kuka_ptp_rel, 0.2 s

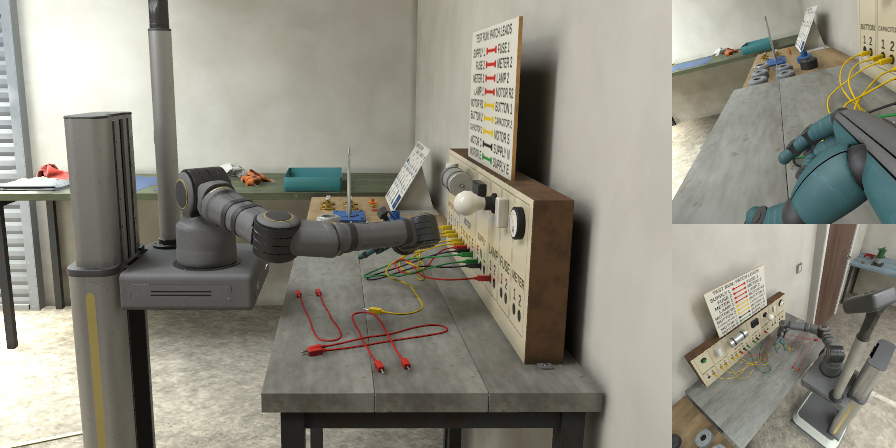R joints 54 103 91 81 -38 89 -21, 419 83 106, -78 33 -53, 39 92 0, 29, tips 13 11 104, 13 68 105, 5 36 62. Torso joints 563. Base. Camera 369 -1455 499, -2 98 -21, 100 1 0

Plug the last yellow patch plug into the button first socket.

PTP_REL {A1 -0.02, A2 0.00, A3 0.00, A4 -0.05, A5 0.00, A6 0.02, A7 -0.02}
GRIP(29.2)
SET_base({forward -0.1, left -55.0, turn_left 0.00})
